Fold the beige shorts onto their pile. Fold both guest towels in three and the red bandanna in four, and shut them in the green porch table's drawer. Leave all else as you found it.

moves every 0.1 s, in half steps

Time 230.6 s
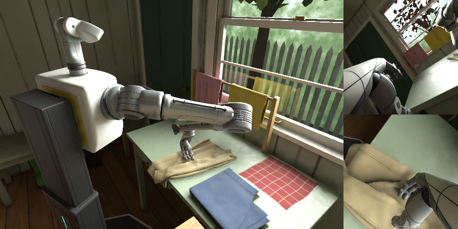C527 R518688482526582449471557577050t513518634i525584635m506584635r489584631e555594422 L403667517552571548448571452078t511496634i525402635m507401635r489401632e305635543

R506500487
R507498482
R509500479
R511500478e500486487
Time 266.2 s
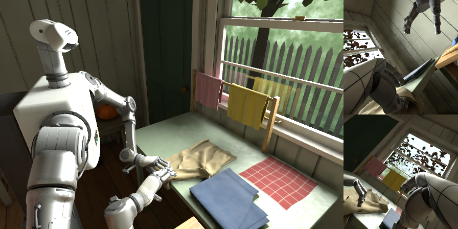C527 R485662409550567555545426550099t509493634i525608636m507609636r488609632e435633285 L485693453569567472438574525032t515472634i525424635m506424635r489425631e424636548

Lt500497500i500502500m500502500r500501500
L499498502t500490498i499506499m500504499r500504500
Lt500502500i500499500m500501500r500502500e507496501
Lt500495499i500503499m500503499r500504500
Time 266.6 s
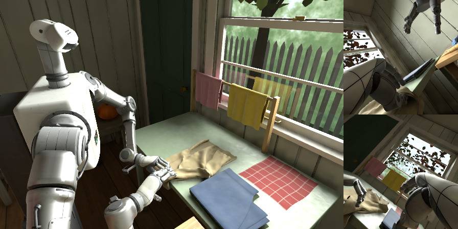C527 R485662409550567555545426550099t509493634i525608636m507609636r488609632e435633285 L485693454569567472438574525021t516465633i524429635m506428635r489428631e424636549

Lt499506502i501498501m500500501r500498500
Lt499504501r500498500
Lt500502501i500500501m500502501r500501500
L499500502t500498500m500501500r500504500
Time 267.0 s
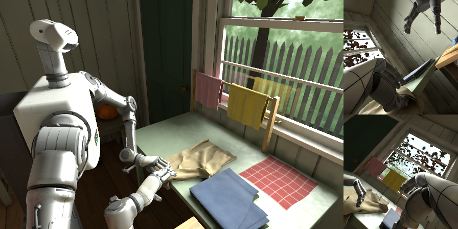C527 R485662409550567555545426550099t509493634i525608636m507609636r488609632e435633285 L485693454569567472438574525026t515470634i525427636m506428636r489428631e425636549

Lt501492499i499504499m500502499r500506500
Lt500499500i500502500r500501500
L499498502i500502500m500502500r500501500
Lt500502500i500499500m500499500r500501500
L499498502t501490497i500505498m500502499r500503500
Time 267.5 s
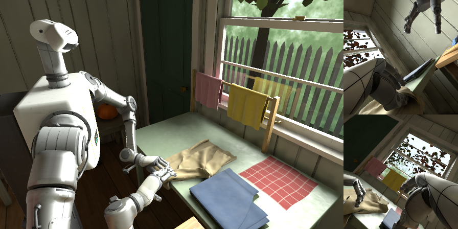C527 R485662409550567555545426550099t509493634i525608636m507609636r488609632e435633285 L485693454569567472438574525020t516467634i525430635m506430635r489432631e424636549

Lt502480494i499510497m500505498
Lt503472489i498515495m500508497
L499500502t503472486i498516494m500509497r500501500
L497500503t502475486i498516493m500508497r500502500
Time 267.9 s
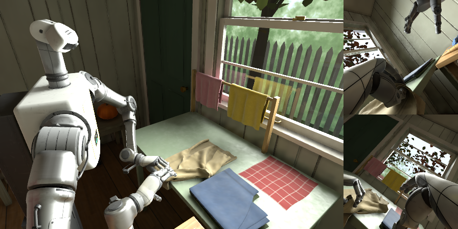C527 R485662409550567555545426550099t509493634i525608636m507609636r488609632e435633285 L485693454569567472438574525000t518452630i524437633m506436633r489435631e424636549

Lt502475486i498517493
Lt502474486i498519493m499507498r500503500
L499498502t503474486
Lt503473485i498520492m500508497r500503500
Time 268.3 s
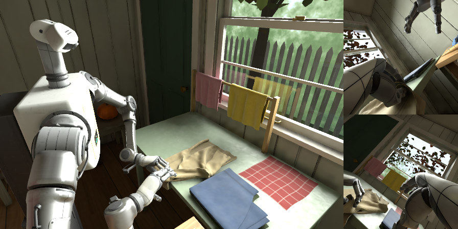C527 R485662409550567555545426550099t509493634i525608636m507609636r488609632e435633285 L485693455569567472438574525000t519451630i525436634m506439633r489438631e424635549

L499498502t503473485i497521491m500508497
L499500502t503473485r500502500
Lt503473485i496522491
Lt503473485m500508497
Lt503473485r500501500
Lt503472484i496523490m500509496
Lt503472484r500502500
Lt503472484
Lt503472484
Lt503472484
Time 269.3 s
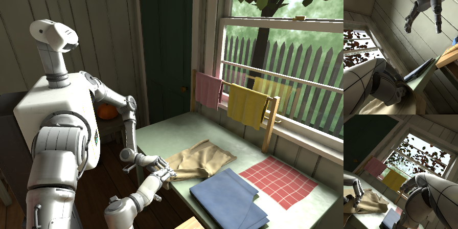C527 R485662409550567555545426550099t509493634i525608636m507609636r488609632e435633285 L485693455569567472438574525000t519450630i525436635m506439634r489442632e424635549

Lt503472484i496524490
L499496502t503472484
L496490505507504501500t503471484m500510496
L495484506516506503500t503471484
L492476509520506504500t503470483r500501500
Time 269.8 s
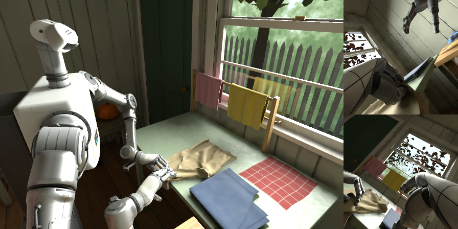C527 R485662409550567555545426550099t509493634i525608636m507609636r488609632e435633285 L485691456567570476438571533000t519450631i525436635m507440634r489442632e425633551

L491472511520508504500t503470483i496525489m499510495
L490468512520508501500t503470483e509460523
L490466515520508501500t503470483
L490464515519508503500t503470483m500511495r500501500
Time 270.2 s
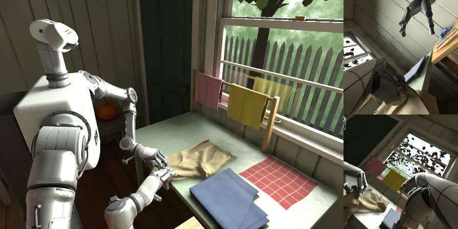C527 R485662409550567555545426550099t509493634i525608636m507609636r488609632e435633285 L483685459565574483439564547000t519449631i528436636m505439634r489443632e426625556

L489466517520506504500t503471483
L489466517520506504500t503471483
L487466518522508502500t503471483
L486468520523506501500t503471483e506458518
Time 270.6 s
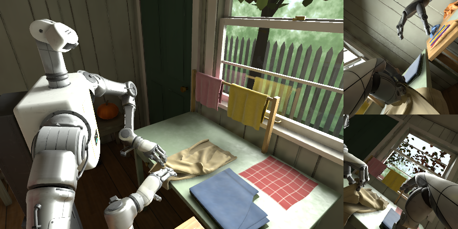C527 R485662409550567555545426550099t509493634i525608636m507609636r488609632e435633285 L481678463562578492440554559000t519449631i528436636m505440635r489443632e425616561

L485470521524504499500t503471483
L486472523525504498500t503471483r500501500
L484472526528504497500t503471483
L483472527528504497500t503471483
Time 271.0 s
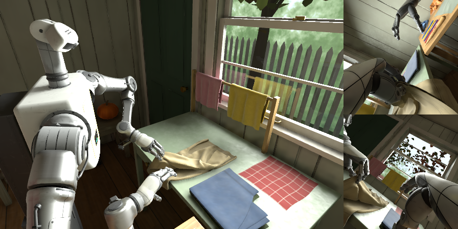C527 R485662409550567555545426550099t509493634i525608636m507609636r488609632e435633285 L478672469563578505443542570000t519449631i528436636m505440635r489444632e425609564

L484472528527504499500t503471483e503462513
L483472527527504499500t503471483
L483474527528504497500t503470483
L483476527528504497500t503470483
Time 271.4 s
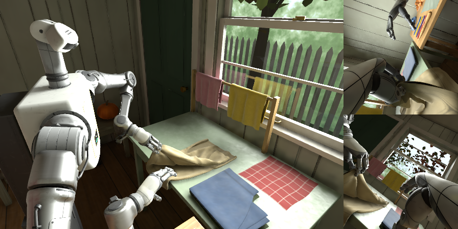C527 R485662409550567555545426550099t509493634i525608636m507609636r488609632e435633285 L474666476564574519446527579000t519449631i528436636m505440635r489444632e425602566

L481480529527504499500t503470482i493525489
L480484527520502498500t503470482
L477486530515500497500t503470483e484478507
L474488531514500496500t503470482
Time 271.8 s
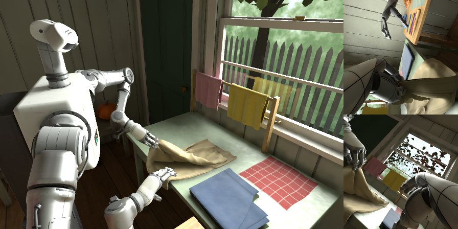C527 R485662409550567555545426550099t509493634i525608636m507609636r488609632e435633285 L470663483566570528447516583000t519449631i526435636m506440635r489444632e422596569

L476490532514500496500t503470482m500511494
L476492532514500496500t503470482i495527488e457486514
L477492530514500496500t503470482e454490511
L480494525514500496500t503470482e472490508
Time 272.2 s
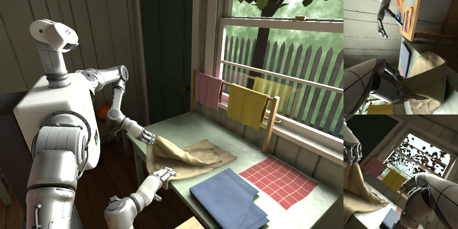C527 R485662410550567555545426550099t509493634i525608636m507609636r488609632e435633285 L465661490568564535448509585000t519449631i527436636m505440635r489444632e413593571

L485494518514502496500t503470482e500484503
L491496511t503470482e511486499
Lt503470482e504496498
Lt503470482
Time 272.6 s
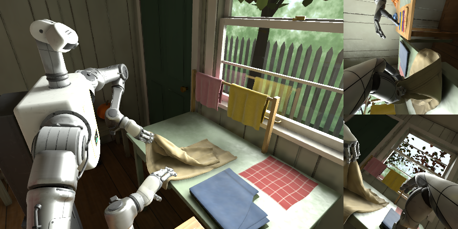C527 R485662410550567555545426550099t509493634i525608636m507609636r488609632e435633285 L464661492569562537449506586000t519449631i527436636m505440635r489444632e413590572

Lt503470482
Lt503470482
Lt503470482
Lt503470482
L500498497501500498500t503470482
Lt503470482
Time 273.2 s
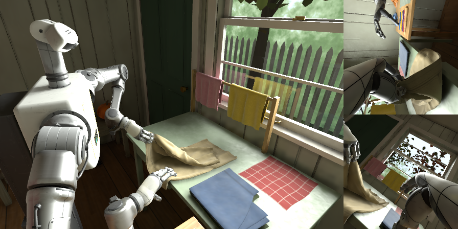C527 R485662410550567555545426550099t509493634i525608636m507609636r488609632e435633285 L464661492569561538449505586000t519449631i527436636m505440635r489444632e413591572

Lt503470482
Lt503470482
Lt503470482
L501500493500502500500t503470482
L506504484500506503500t503470482e505510497
L510506472500508503500t503470482e512520495
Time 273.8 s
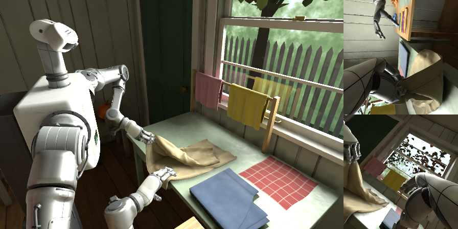C527 R485662410550567555545426550099t509493634i525608636m507609636r488609632e435633285 L465661490570562537450505587000t519449631i527436636m505440635r489444632e414592571

L515506463500510503500t503470482
L519508456499510502500t503470482
L521510453499510502500t503470482
L520512454500510503500t503470482
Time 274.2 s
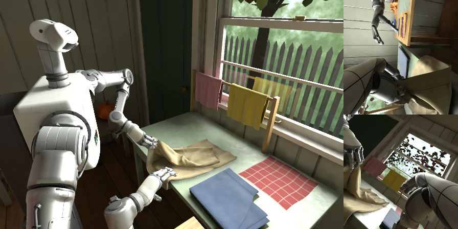C527 R485662410550567555545426550099t509493634i525608636m507609636r488609632e435633285 L469663481571563531456504590000t519449631i527436636m505440635r489444632e422599568

L519512456500510503500t503471482e550522477
L515514460502512504500t503471482e549514476
L512516463508514506500t503470482e550508477
L511520468511514509500t503471482e550502477
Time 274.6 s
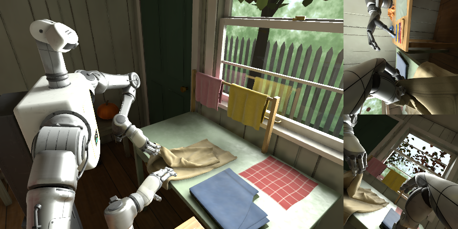C527 R485662410550567555545426550099t509493634i525608636m507609636r488609632e435633285 L473667472571565527464500593000t519449631i527436636m505440635r489444632e433603563

L513520469512516510500t503471482e552496475
L512522471512516510500t503471482e550496474
L510524469511516509500t503471482e551496473
L510524472511516509500t503471482
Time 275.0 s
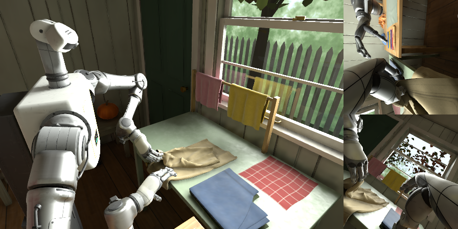C527 R485662409550567555545426550099t509493634i525608636m507609636r488609632e435633285 L476672466570567525476489596000t519448631i527436636m505440635r489444632e444603557

L509524474512516510500t503471482
L509524474512516510500t503471482
L509522476512514510500t503471482
L507520480515514510500t503471482
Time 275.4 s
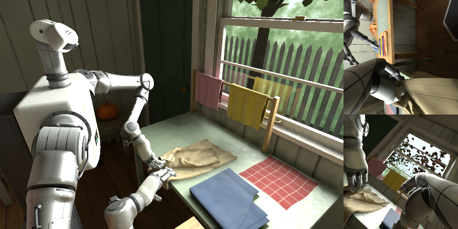C527 R485662409550567555545426550099t509493634i525608636m507609636r488609632e435633285 L479678460568570524488479597000t519448631i527436636m505440635r489444632e454601551

L504518483519514511500t503471483
L503516487524514509500t503471483e562470450
L503514487526516509500t503471483
L503514487526516509500t503471483
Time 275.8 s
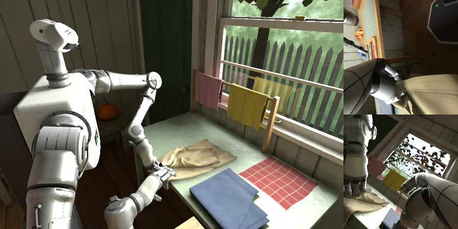C527 R485662409550567555545426550099t509493634i525608636m507609636r488609632e435633285 L480682457566570527499465594000t519448631i527436636m505440635r489444632e467596540

L503514487525514511500t503471482
L502516488525514511500t503471482
L502514488525514511500t503471483
L502514488525514511500t503471483
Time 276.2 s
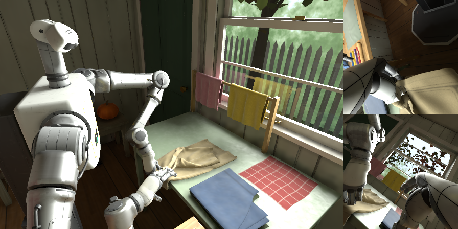C527 R485662409550567555545426550099t509493634i525608636m507609636r488609632e435633285 L481686455564569534514446583000t519448631i527436636m505440635r489444632e478590527

L503514490526514509500t503471483
L502512491526514509500t503471483e541466420
L501512490525514511500t503471483
L499512492525514511500t503471483
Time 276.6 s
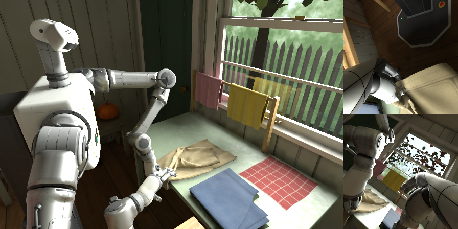C527 R485662409550567555545426549099t509493634i525608636m507609636r488609632e435633285 L482689453564566540527432569000t519448631i527436636m505440635r489444632e487584510

L501510493525514511500t503471483
L501508493525514511500t503471483
L501506493526514509500t503471483e516482428
L498504496520510507500t503471483
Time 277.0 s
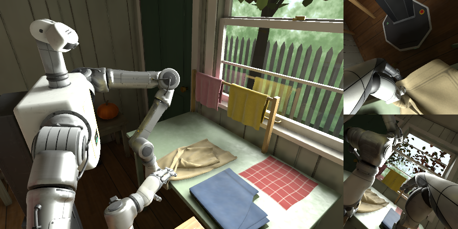C527 R485662409550567555545426550099t509493634i525608636m507609636r488609632e435633285 L483692451564562546539423551000t519448631i528436636m505440635r489444632e491579494

Lt503471483
Lt503471483m500512495
L497498503499500502500t503471483r500501500
Lt503471482
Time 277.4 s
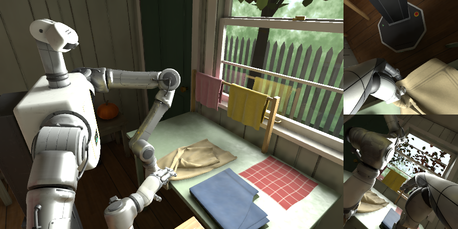C527 R485662409550567555545426550099t509493634i525608636m507609636r488609632e435633285 L483692451563561547541422547000t519448631i528435636m505441635r489444632e492579491

Lt503471482
L498500499t503471482
L497504497t503471482e498516506
L497506495t503471482e497522513
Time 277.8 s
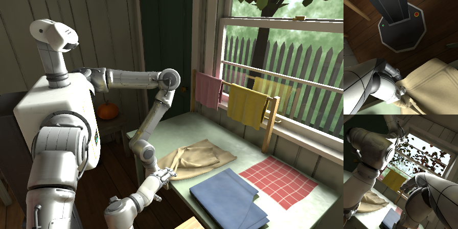C527 R485662409550567555545425549099t509493634i525608636m507609636r488609632e435633285 L483692451563562547541422547000t519448631i528436636m505441635r489445632e491580492

L498508496t503471482e496526515
L498508496t503471483m501511494e495526512
Lt502479489i494522491m501508496r500499500e498514506
Lt499496498i496512496m501503498r500496500
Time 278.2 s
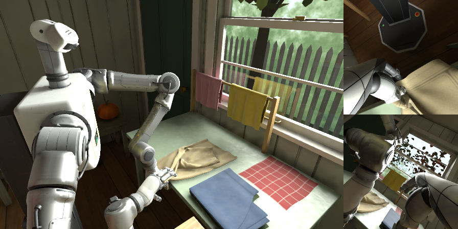C527 R485662409550567555545426550099t509493634i525608636m507609636r488609632e435633285 L483694450563562547541422547000t519448631i527435636m505441635r489445632e491584494

Lt498510503i498505499m501498500r500494500
Lt498513503i498504499r500494500
Lt498513503m501499500
Lt498509502i499501499m501499500
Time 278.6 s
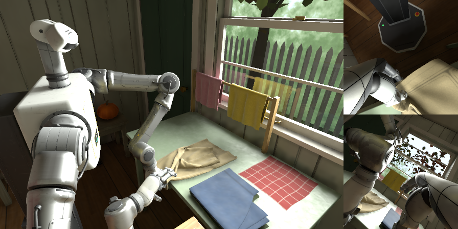C527 R485662409550567555545426550099t509493634i525608636m507609636r488609632e435633285 L483694450563562547541422547005t517460634i525439636m506439635r489438632e491584494

Li500497499m500497500r500497500
Lt500501500i500497500
hold
hold
Lt500502499i500497500m500497500r500497500
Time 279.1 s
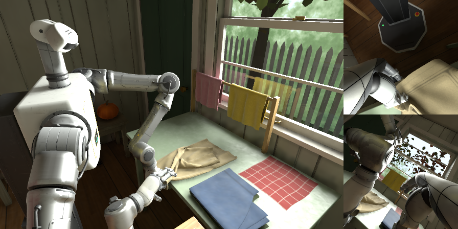C527 R485662409550567555545426550099t509493634i525608636m507609636r488609632e435633285 L483694450563562547541422547012t516464635i524436635m506436635r489435632e491584494

hold
Lt500502500
Lt500502500i500499500m500499500
Lt499504500i500497500m500497500r500497500
Lm500497500
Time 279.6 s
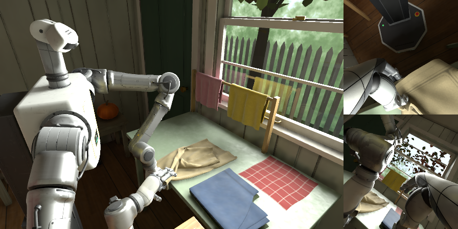C527 R485662409550567555545426550099t509493634i525608636m507609636r488609632e435633285 L483694450563562547541422547019t516467634i525432635m507432635r489431632e491584494

Lt500502500
Lt500501500i500498500m500498500r500498500
Lt500503500i500497500m500497500r500497499
Lm500497500
Lr500498500
Li500499500m500499500
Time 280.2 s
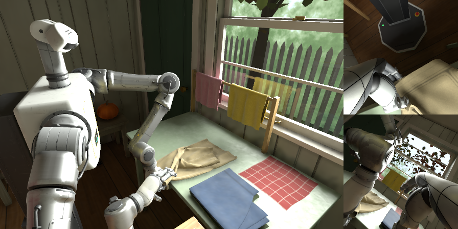C527 R485662409550567555545426550099t509493634i525608636m507609636r488609632e435633285 L483694450563562547541422547030t515472634i525426635m507426635r489425631e491584494

Lt499503500i500497500m500497500r500497500
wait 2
Li500499500m500499500r500499500
L490496497t500502500i500498500m500498500r500498500e497512503
L478494492m500499500e496520507
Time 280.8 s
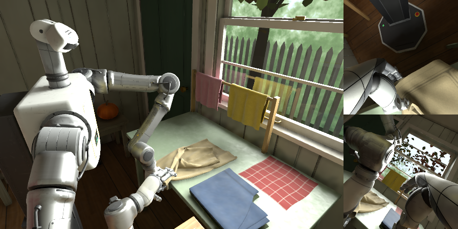C527 R485662409550567555545426550099t509493634i525608636m507609636r488609632e435633285 L482694450563561547541422547035t514475634i525424635m507423635r489423631e491585494

L469492487t499504500i500497500m500497500r500497500e494532508
L465490486t500501500i500499500m500499500r500499500e491540511
L463490485t499504500i500496500m500496500r500496500e488548511
L462490484t500501500i500499500m500499500r500499500e487550510
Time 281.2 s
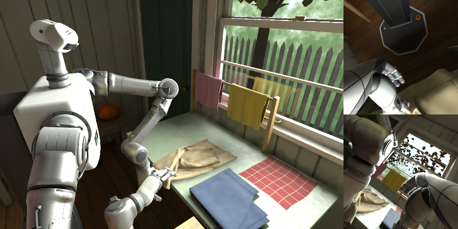C527 R485662409550567555545426550099t509493634i525608636m507609636r488609632e435633285 L474692446563562547541422547042t514479634i525420635m507420635r489419631e489593497

L467492486t499504500i500496500m500496500r500496500e488544505
L472494490m500497500e490534502
L484494494e496516499
Le498504499
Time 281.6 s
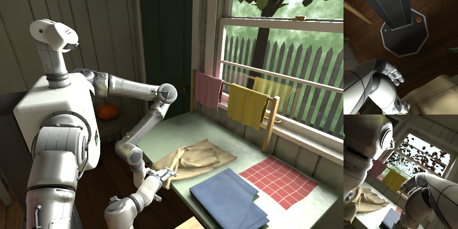C527 R485662409550567555545426550099t509493634i525608636m507609636r488609632e435633285 L470690444563562547541422547048t513482634i525417635m507417635r489416631e487600498

hold
L497500500
hold
hold
hold
